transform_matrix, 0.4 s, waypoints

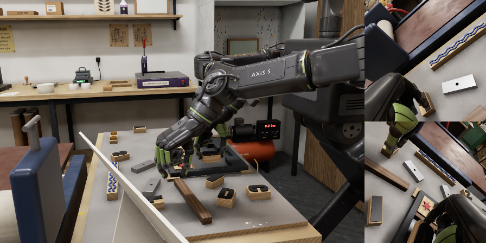R 432 97 65, 0 -1 -100, 100 0 0, 30, tips 15 15 124, 15 75 125, 6 45 63, -10 43 56, -22 42 50. L 557 241 85, 0 -1 -100, -100 0 0, 16, tips 15 -25 125, 15 -68 125, 6 -43 74, -10 -40 66, -21 -39 60. Base. Camera 656 906 386, -17 -95 -26, -98 18 -2
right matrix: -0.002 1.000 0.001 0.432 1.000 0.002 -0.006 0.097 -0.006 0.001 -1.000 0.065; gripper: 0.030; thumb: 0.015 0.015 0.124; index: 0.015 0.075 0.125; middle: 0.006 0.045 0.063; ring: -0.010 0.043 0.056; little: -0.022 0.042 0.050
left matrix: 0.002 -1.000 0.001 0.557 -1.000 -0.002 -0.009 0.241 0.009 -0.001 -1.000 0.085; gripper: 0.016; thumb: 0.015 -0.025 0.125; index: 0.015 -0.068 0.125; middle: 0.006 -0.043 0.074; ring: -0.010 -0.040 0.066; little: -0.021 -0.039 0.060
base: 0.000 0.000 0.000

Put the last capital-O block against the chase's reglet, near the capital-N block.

right matrix: 0.005 1.000 -0.001 0.433 1.000 -0.005 0.001 0.095 0.001 -0.001 -1.000 0.065; gripper: 0.015; thumb: 0.016 0.029 0.122; index: 0.017 0.059 0.122; middle: 0.006 0.044 0.063; little: -0.021 0.042 0.050
left matrix: 0.001 -1.000 0.001 0.557 -1.000 -0.002 -0.009 0.241 0.009 -0.001 -1.000 0.085; thumb: 0.015 -0.024 0.124; little: -0.021 -0.039 0.059
